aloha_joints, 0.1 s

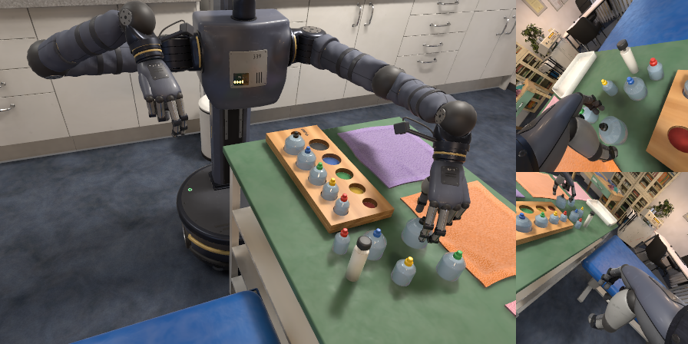R joints 109 74 -74 124 92 -86 37, 437 -274 173, 0 -1 -100, 97 26 0, 57, tips 15 11 124, 24 83 125, 6 83 125, -10 40 66, -21 39 60. L joints 89 22 -67 40 80 -67 -13, 765 203 60, 0 0 -100, -88 47 0, 72, tips 15 -3 125, 23 -91 125, 6 -90 125, -10 -40 66, -22 -39 60. Torso joints 451. Base. Camera 1148 -320 600, -73 27 -63, 30 95 5
[1.545, 0.382, -1.171, 0.703, 1.388, -1.168, -0.225, 0.75, 0.015, -0.003, 0.125, 0.023, -0.091, 0.125, 0.006, -0.090, 0.125, -0.010, -0.040, 0.066, -0.022, -0.039, 0.060, 1.908, 1.293, -1.297, 2.173, 1.598, -1.495, 0.653, 0.59, 0.015, 0.011, 0.124, 0.024, 0.083, 0.125, 0.006, 0.083, 0.125, -0.010, 0.040, 0.066, -0.021, 0.039, 0.060, 0.451, 0.000, 0.000, 0.000]

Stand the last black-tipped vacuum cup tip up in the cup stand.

[1.512, 0.391, -1.182, 0.720, 1.390, -1.134, -0.222, 0.75, 0.015, -0.004, 0.124, 0.023, -0.091, 0.125, 0.006, -0.090, 0.125, -0.010, -0.041, 0.066, -0.021, -0.039, 0.059, 1.907, 1.294, -1.297, 2.173, 1.598, -1.495, 0.653, 0.60, 0.015, 0.010, 0.124, 0.024, 0.083, 0.125, 0.007, 0.082, 0.125, -0.010, 0.040, 0.065, -0.021, 0.039, 0.060, 0.451, 0.000, 0.000, 0.000]
